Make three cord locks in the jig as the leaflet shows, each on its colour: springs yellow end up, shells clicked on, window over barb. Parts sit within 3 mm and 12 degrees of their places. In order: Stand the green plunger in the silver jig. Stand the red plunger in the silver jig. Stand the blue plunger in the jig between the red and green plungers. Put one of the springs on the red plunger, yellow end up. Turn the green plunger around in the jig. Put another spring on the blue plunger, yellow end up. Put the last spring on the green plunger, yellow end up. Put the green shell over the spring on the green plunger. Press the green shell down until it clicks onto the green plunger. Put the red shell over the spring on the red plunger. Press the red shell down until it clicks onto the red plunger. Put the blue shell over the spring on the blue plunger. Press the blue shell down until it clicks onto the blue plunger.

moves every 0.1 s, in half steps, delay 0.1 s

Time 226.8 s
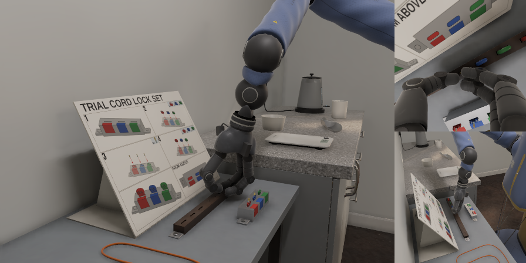C510 R513577453476597509585517549003t500487658i515512660m485512660e578435525

hold
R501498498502502501500e499496497
R503498499e500494496
hold
R501500498
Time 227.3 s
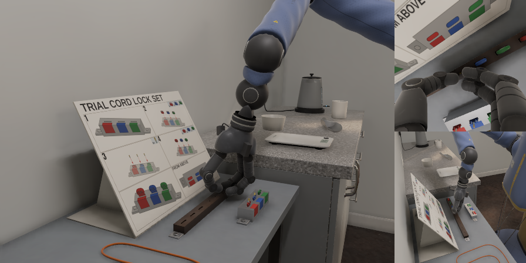C510 R513577454476596510586517549004t500486658i515513660m485513660e578434524

hold
hold
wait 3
Rt500505500i500495500m500495500
hold
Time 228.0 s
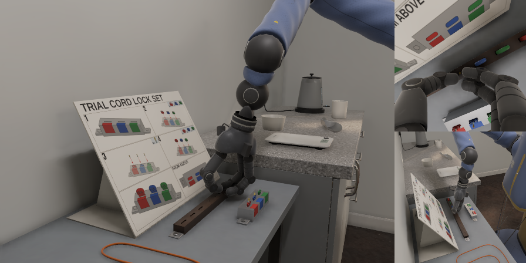C510 R513577454476597510586517549004t500486658i515513660m485513660e578434524

Rt500505500i500495500
Rt500500499i500499500m500499500
Rt500501499i500499499m500499499
hold
